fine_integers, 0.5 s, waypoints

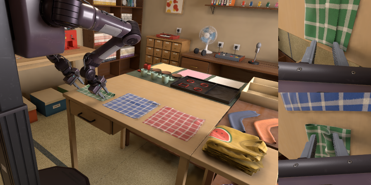R 420 -63 812, 60 -3 -80, -80 1 -60, 34. L 416 165 812, 60 -2 -80, -80 3 -60, 34. Base. Camera -415 -887 1332, 76 52 -39, 58 -81 6
41964,-6311,81199,-18350,18767,-6416,3422,41573,16503,81153,-18221,18861,-6330,3353,0,0,0

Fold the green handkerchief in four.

40916,-6280,81683,-19128,19557,-5258,4646,40571,16543,81453,-18980,19667,-5199,4636,-23,-9,0
